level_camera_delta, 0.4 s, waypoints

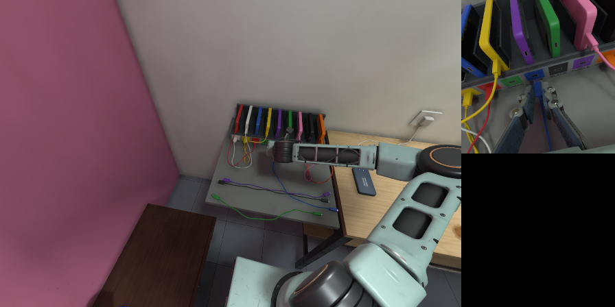R 215 649 593, 15 70 70, 98 0 -21, 15. Base. Camera 696, 0 76 65, 100 0 0

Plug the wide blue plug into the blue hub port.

R501499508499499500485 B500500500
